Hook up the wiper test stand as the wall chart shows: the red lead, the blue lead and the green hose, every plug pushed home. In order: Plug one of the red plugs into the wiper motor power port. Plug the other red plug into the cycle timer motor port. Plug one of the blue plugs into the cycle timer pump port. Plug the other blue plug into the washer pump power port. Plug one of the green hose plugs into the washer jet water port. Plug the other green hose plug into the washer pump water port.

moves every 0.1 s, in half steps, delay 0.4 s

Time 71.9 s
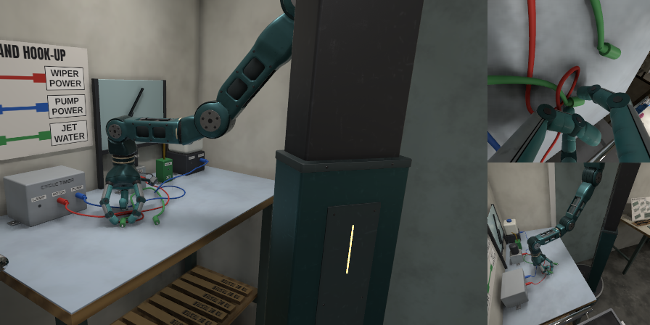C514 R427594463517580443522440423032t500530606i519511653m482511653e485526470

hold
hold
Ri484491490m516491490
hold
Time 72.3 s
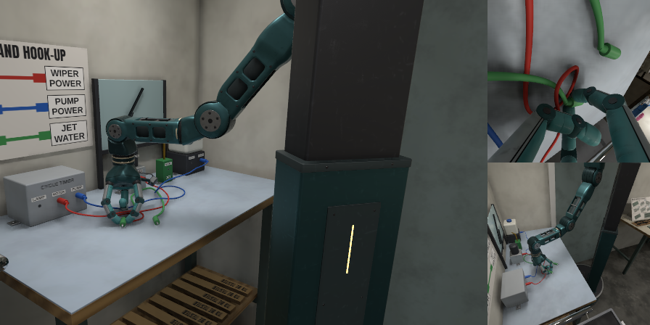C514 R427594462517580443522440423023t500529606i513507651m487507651e485526470

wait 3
R500484500
R500464502
R500446506500506500500
R499436512500512500500
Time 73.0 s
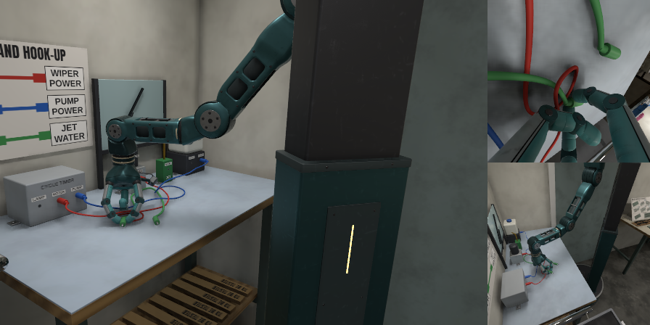C514 R427594462517580443522440423023t500529606i513507650m487507650e485526470

R499432520498520500500
R499436524498524500500
R499450520500520498500
R499466512500512498500
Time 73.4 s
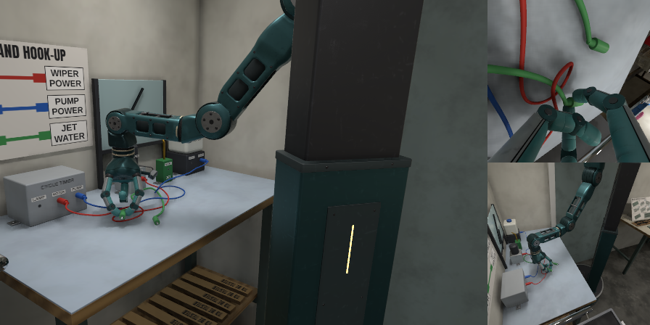C514 R426587463515580442521440422023t500530606i513507650m488507650e486526470

R498482506
R500494502498502500500
hold
hold
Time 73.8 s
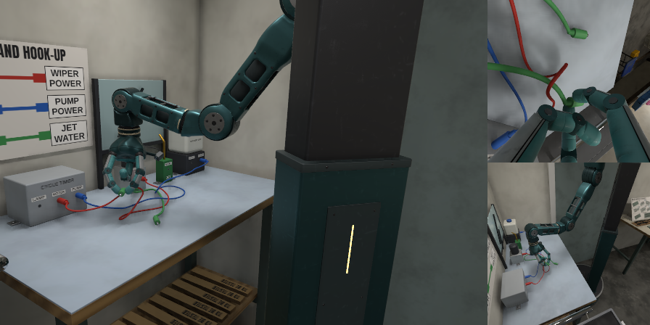C514 R426575467507580441510440420023t500529606i513507650m487507650e487527472

hold
hold
hold
hold
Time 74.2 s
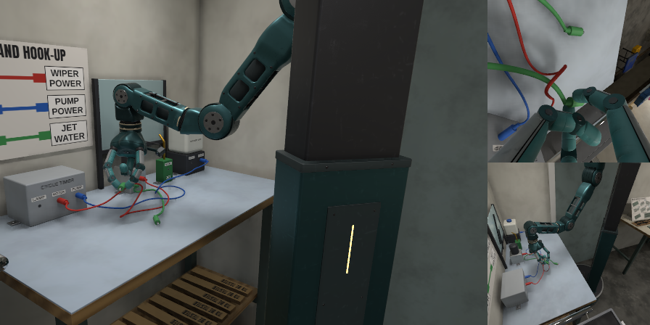C514 R426572468505580440506440420023t500530606i513507650m487507650e487527472

hold
hold
hold
hold
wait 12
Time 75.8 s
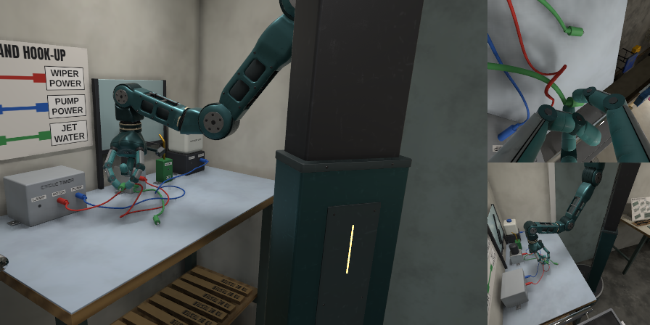C514 R426572468505580440506440420022t500529606i513507650m487507650e487527472

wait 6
R504482504502504502500
R509466511502510506500
R519464523503520518500
R526468533504530528500
R531472548504540528500
R533478558501546522500
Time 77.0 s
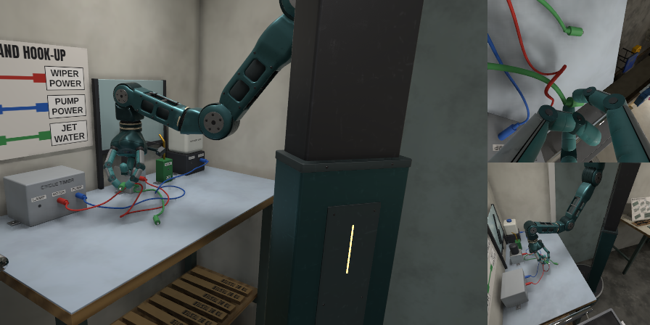C514 R426570468504580440506440420023t500529606i513507650m487507650e488527472

R535486564497550516500
R532494566493552512500
R530498566494554508500
R530500566492554506500
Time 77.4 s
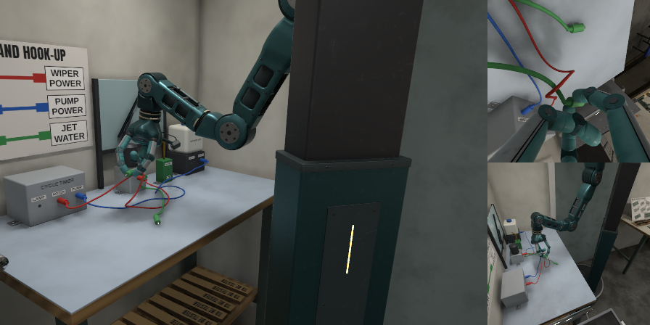C514 R430563475478581445499443418023t500530606i513507650m487507650e500534472

R530502566492554506500
R530506566490554505500
R526508566490554503500
R524510565490554501500
